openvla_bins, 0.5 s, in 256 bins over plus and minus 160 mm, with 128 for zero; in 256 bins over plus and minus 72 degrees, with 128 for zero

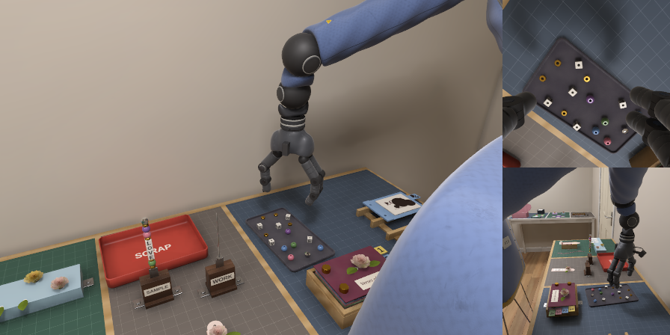R 103 61 957, 2 90 44, 90 18 -40, 103, tips 0 -68 177, 15 58 178, -15 58 178. Camera 609, -1 -89 -46

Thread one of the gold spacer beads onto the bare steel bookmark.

92 146 153 128 67 98 105 128 140 128 128 112 114 128 112 114
